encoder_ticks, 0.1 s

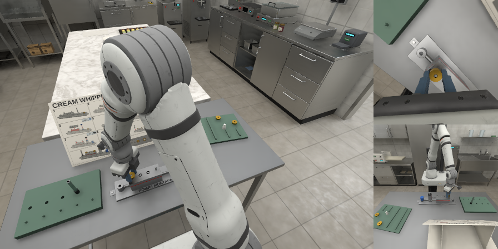R joints -26 23 125 0 31 154, 437 181 81, 0 0 -100, 78 -62 0, 27. Torso joints 578. Base. Camera 0 119 715, 68 -27 -68, -37 -93 0
1755,2313,3473,2046,2406,3806,27,578,0,0,2048

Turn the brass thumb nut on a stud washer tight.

1755,2312,3472,2046,2408,3908,39,578,0,0,2048
